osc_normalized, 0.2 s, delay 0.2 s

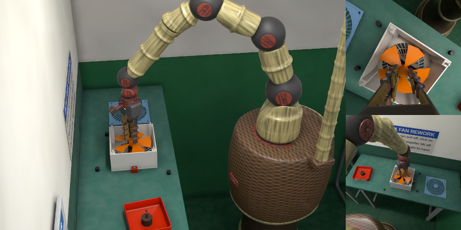R 510 -296 95, 0 1 -100, -31 95 1, 26. Base. Camera 962 1227 1344, -31 -75 -59, -92 38 0

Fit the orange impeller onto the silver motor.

[0.000, 0.000, 0.000, 0.000, 0.000, 0.000, 0.43, 0.000, 0.000, 0.000]
